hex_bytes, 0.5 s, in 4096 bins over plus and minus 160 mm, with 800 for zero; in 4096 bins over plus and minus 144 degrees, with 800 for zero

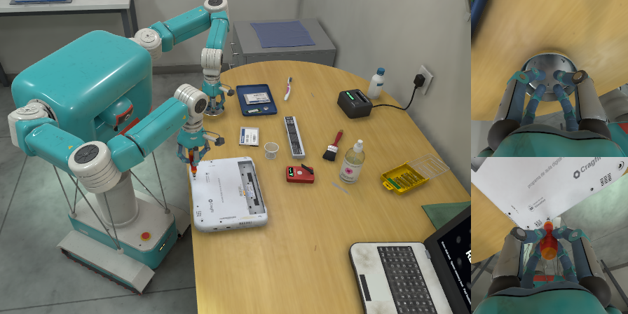R -104 798 814, -2 100 0, -94 -2 -34, 17, tips 0 -15 121, 14 0 122, 0 14 122, -16 0 122. L -64 899 1207, 0 100 0, 16 0 -99, 22, tips 0 17 123, 17 0 123, 0 -18 124, -17 0 123. Base. Camera 1674, 2 69 72, 100 -3 0

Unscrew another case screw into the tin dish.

7F58077B78077F4A07FC28007C585583F82086580D8328607CD80D867800800800800800800D4D800800800800800800800800800800800800800800800
